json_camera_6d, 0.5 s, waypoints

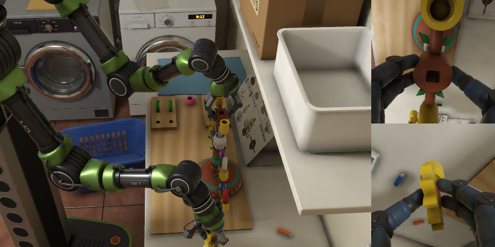R 75 323 1242, 12 67 73, -71 -46 54, 11, tips 0 -15 145, 12 12 147, -12 15 146. L 116 -30 1412, -2 75 67, 100 -2 6, 31, tips 0 25 145, 12 -24 146, -12 -24 146. Base. Camera 1233, 0 -75 -66
{"right": {"position": [0.075, 0.323, 1.242], "rotation": [-0.699, 0.581, -0.418, -0.705, -0.463, 0.537], "gripper": 0.011, "thumb": [0.000, -0.015, 0.145], "index": [0.012, 0.012, 0.147], "middle": [-0.012, 0.015, 0.146]}, "left": {"position": [0.116, -0.030, 1.412], "rotation": [-0.063, -0.666, 0.744, 0.998, -0.025, 0.062], "gripper": 0.031, "thumb": [0.000, 0.025, 0.145], "index": [0.012, -0.024, 0.146], "middle": [-0.012, -0.024, 0.146]}, "base": [0.000, 0.000, 0.000]}

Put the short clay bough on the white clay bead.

{"right": {"position": [0.075, 0.322, 1.242], "rotation": [-0.699, 0.581, -0.418, -0.705, -0.463, 0.537], "gripper": 0.000, "thumb": [0.000, 0.007, 0.135], "index": [0.012, -0.003, 0.140], "middle": [-0.012, -0.003, 0.138]}, "left": {"position": [0.115, -0.013, 1.428], "rotation": [-0.063, -0.665, 0.744, 0.998, -0.028, 0.059], "gripper": 0.017, "thumb": [0.000, 0.007, 0.139], "index": [0.012, -0.009, 0.142], "middle": [-0.012, -0.008, 0.142]}, "base": [0.000, 0.000, 0.000]}
